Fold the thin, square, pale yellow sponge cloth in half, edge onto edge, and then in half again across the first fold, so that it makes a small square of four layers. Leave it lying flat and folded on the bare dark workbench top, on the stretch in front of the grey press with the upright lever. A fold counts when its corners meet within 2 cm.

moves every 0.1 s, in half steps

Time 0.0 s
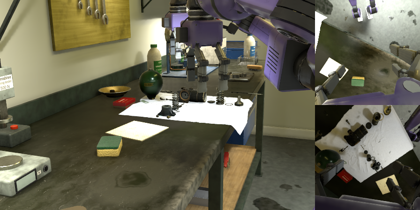C515 R515542603500600500529500404128e589510630 L523545479500600500529500404128e559499404

R500500500500500500460 L500500500500500500460
R495504490500504500460 L500500496500496500460
R485512475500512500460e478514499 L503500490500488500460
R473524450500522500500e454522493 L503502478500478500500
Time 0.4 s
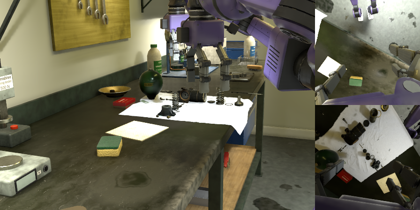C515 R513543600500600500522500403125e587512629 L524545478500600500535500406122e560499403

R457534423500532500500e435526486 L504502468500466500460
R448540407500540500460 L507502458500456500460
R444544398500544500460 L509502454500450500460
R444548396500546500463 L511502453500448500474
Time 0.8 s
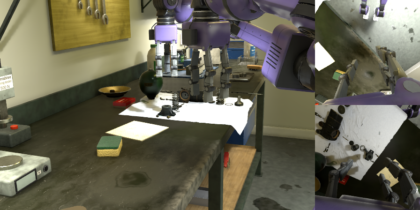C515 R502553579500600501492501400088e571514624 L525546469500600500564500423053e565498397

R442550396498546500500 L511504455500450500500
R440554398498546500500 L509506454500450498500e534494468
R440554398500546502500 L509510454500450498500
R444554400500542502500e429496440 L507508456500450500500
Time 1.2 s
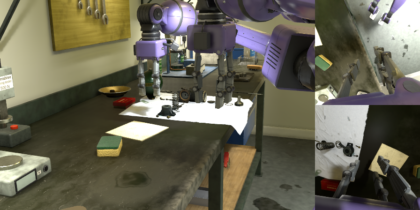C515 R489564557501600501458501409050e554514613 L528547459500600500588500453050e572497390

R449554409498536502500 L509510456500454500500
R457554423498526502500 L508508466500464500500
R466554438498516502500 L505506478498474500500
R469552450e468498460 L501502488498486500500
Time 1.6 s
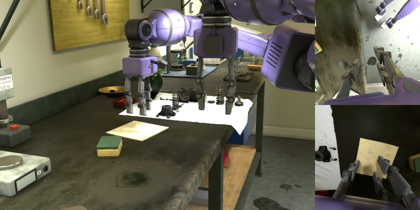C515 R480575541500600500443501418050e542514600 L529549452500600500597500477050e578498385

R472550460 L500500496
R480538467
R487528477
R493514488
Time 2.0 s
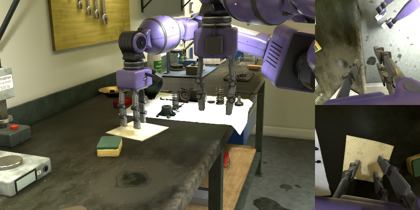C515 R476583534500600500444500417050e537514593 L529549452500600500597500477050e578498384

hold
hold
hold
R500504500
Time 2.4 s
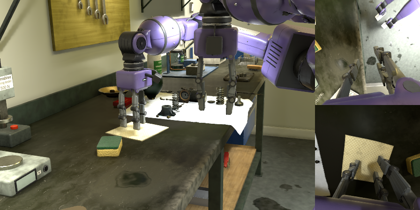C515 R476583534500600500444500417050e536514593 L529549452500600500597500477050e578498384

R500508500500502500500
R500508502
R498508500
R498510500
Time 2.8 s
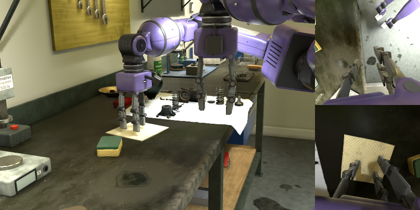C515 R476585534500600500443500418050e536515593 L529549452500600500597500477050e578498384

R500512500
R502510500
R500510500
R500510500
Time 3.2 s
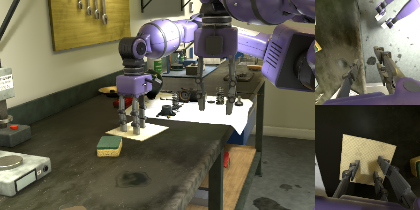C515 R476587534500600500443500418050e536515593 L529549452500600500597500477050e578498384

R500510500
R500500500
hold
hold
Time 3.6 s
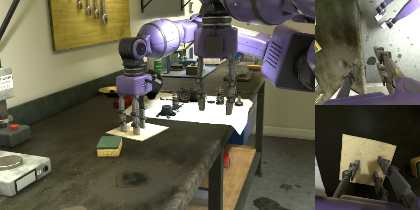C515 R476587534500600500443500418050e536515593 L529549452500600500597500477050e578498384

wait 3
R500504500
R500506500500500500490
hold
R500506500500500500490
hold
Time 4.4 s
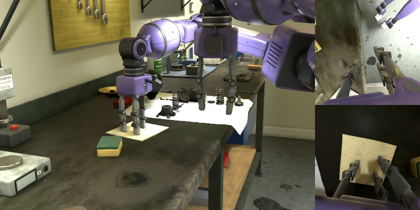C515 R476587534500600500443500418047e536515593 L529549452500600500597500477050e578498384

hold
R500508500500500500490
R500508500500500500490
R500510500500500498490
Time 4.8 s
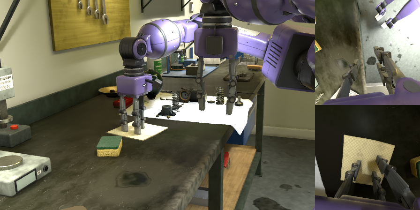C515 R476587534500600500443500418040e536515593 L529549452500600500597500477050e578498384

hold
R500510502500500500490
R500510502500500500490
R500510502500500500490
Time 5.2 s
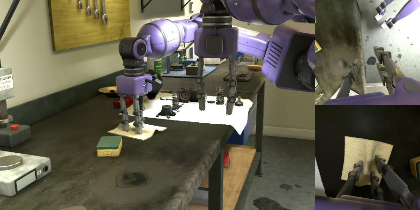C515 R476587534500600500443500418027e536515593 L529549452500600500597500477050e578498384

R500510502500500500490
R500510502500502498490
R500510502500500498490
R500510502500500500490
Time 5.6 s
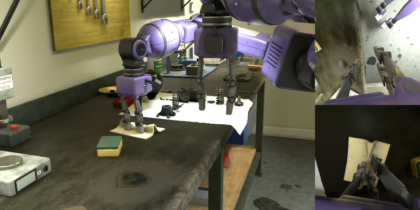C515 R476588534500600500443500418010e536515593 L529549452500600500597500477050e578498384

R500508502500500500494
hold
hold
hold
R500502500
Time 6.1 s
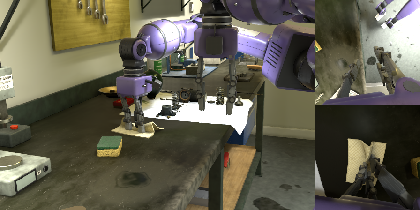C515 R476588534500600500443500418003e536515593 L529549452500600500597500477050e578498384

R500480500
R500450500
R500418494
R503406490
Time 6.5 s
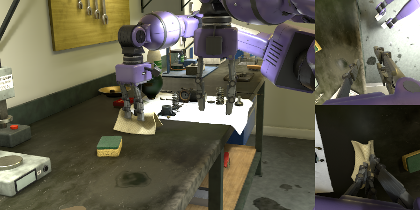C515 R476575534500600499443499418002e537512593 L529549452500600500597500477050e578498384

R502438492
R502480496
hold
hold
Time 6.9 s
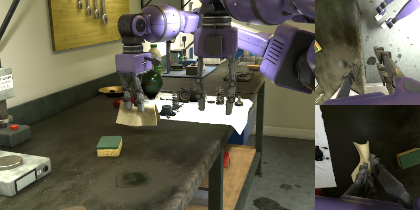C515 R477570533500600500443500418002e537510592 L529549452500600500597500477050e578498384

hold
hold
hold
R503492486494498502500
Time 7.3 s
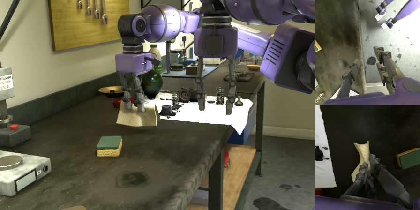C515 R477570533500600499443499418002e537510592 L529549452500600500597500477050e578498384

R510480469488494503500
R519466443476490507500e509502515
R527460421465486510500e513504521
R529464410459484514500e517502525
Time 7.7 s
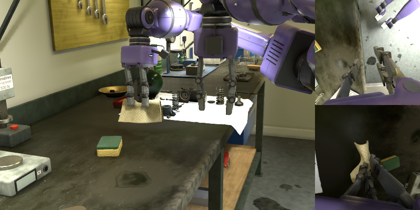C515 R481563519495598479451479416002e539510595 L529549452500600500597500477050e578498384

R532474400457484515500e515508525
R534486396455484517500
R534496394455482519500
R534506394455484519500
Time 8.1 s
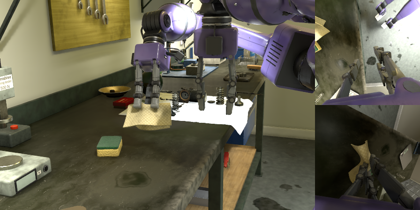C515 R489560496487585448466447422002e542512599 L529549452500600500597500477050e578498384

R532518398457484519500
R530538404459486522500
R529554414463488520500e490508491
R527558444469492516500e494506496
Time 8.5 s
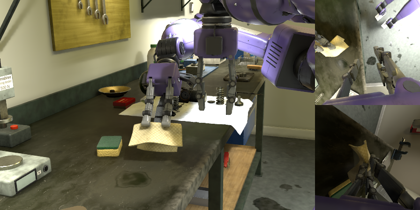C515 R495569477482565426482424438002e540514599 L529549452500600500597500477050e578498384

R523550477477494513500e502506506
R521544517488496507500e515508523
R517536547e528508538
R516530561498500500500e536506542
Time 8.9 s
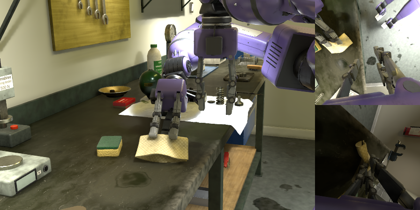C515 R499578482481557420487418444002e543516603 L529549452500600500597500477050e578498384

R516528563e538504540
R515524557e536502536
R513524553
R511522547
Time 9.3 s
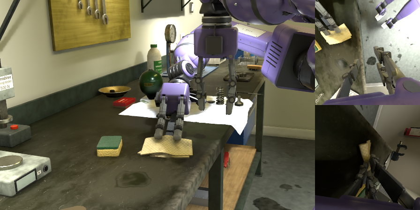C515 R503583494481557420487418445002e551516611 L529549452500600500597500477050e578498384

R509520543
R506514530
R505510520500500500533
R503498512
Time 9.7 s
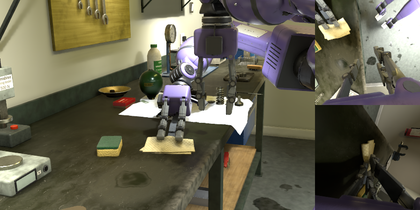C515 R504586500481557420487418445002e556517616 L529549452500600500597500477050e578498384

R503488510
R502482508
R502484506
hold
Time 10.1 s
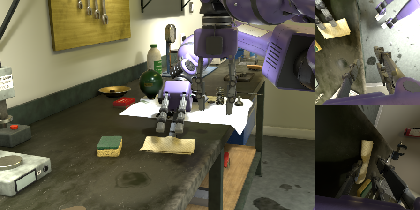C515 R504582502481557420487418445035e558517617 L529549452500600500597500477050e578498384

R500498500
hold
hold
R502498506
R503496512
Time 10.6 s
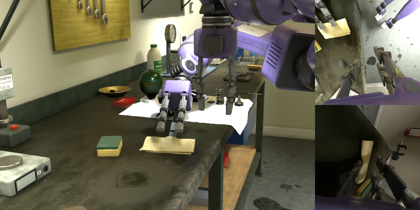C515 R504582503481557420487418445035e559517618 L529549452500600500597500477050e578498384

R505492522502500500500
R508486533504500498500 L500500502500500500460
R509470543510500497500 L493504512500500500460
R511456549516498495500 L485512523500500500460
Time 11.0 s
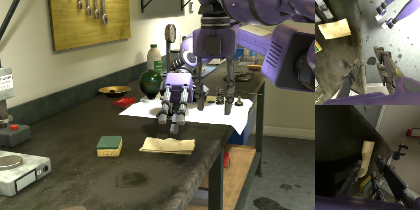C515 R506577510482562423486421440035e565517622 L528549454500600500597500477048e577498385

R510452563524498493500 L473522542
R507450577533500492500 L462530558500500500465
R507454591541502490500 L456534569
R508458601545500489500 L454538573e444506559
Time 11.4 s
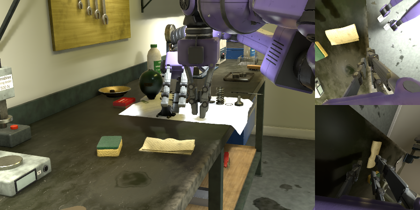C515 R508567528486580442481440422035e573518626 L520556467501600499597499477010e566500394

R508462603547500489500 L453540575
R508462603547500489500 L453538575
R508464603547500487500 L454540573
R508464601547500487500 L456542567
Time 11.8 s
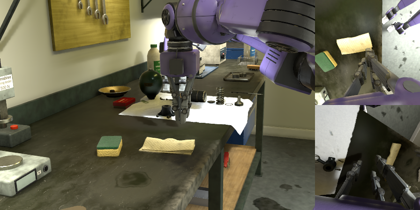C515 R510559551493596471478471407035e573518626 L510565483501600499597499477005e554503409

R506468597545498489500 L460544560
R507472589541498490500 L467544552e471518550
R506478564533500492500 L473544542
R504486540522500493500 L478540535
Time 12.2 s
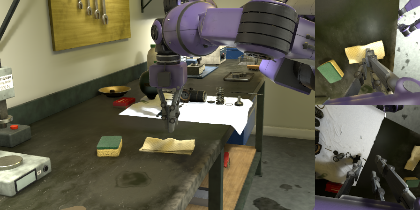C515 R511553567499600497477497403035e571516625 L503574493501600499597499477005e547508421

R501494520512500497500 L483532523
R500498506 L489520515
L496508508
L500502502
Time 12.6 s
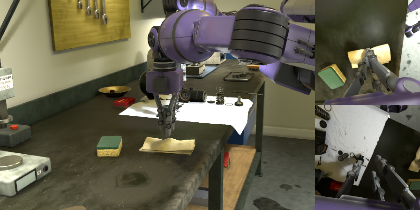C515 R511553569500600500477500403035e570516624 L501578496500600500597500477005e544511425

hold
hold
L498510498500502500500
L496522498500504500500
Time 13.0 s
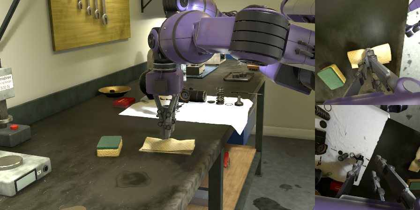C515 R511553569500600500477500403035e570516624 L500579496500600500597500476005e544511424

L496532498
L496536500500502500500
L498534500
L500526500
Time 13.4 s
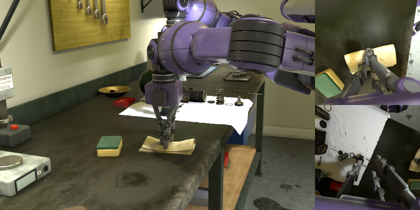C515 R511553569500600500477500403035e570516624 L500587496500600500597500475005e543515424

hold
L500502500
L500488500
L500474500500500500540
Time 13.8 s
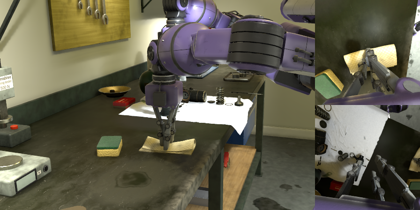C515 R511553569500600500477500403035e570516624 L500586496500600500597500475005e543516424

L502466500500500500540
L506468498500500500540
L506478498500500500540
L508490496500500500540
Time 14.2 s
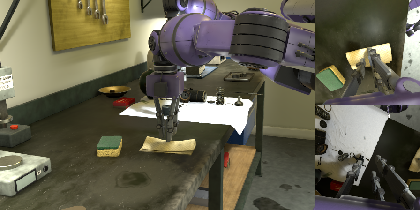C515 R511553569500600500477500403035e570516624 L501580495500600500597500475023e544512424

L508502498500500500535
L504508498
L502516500
L500520500
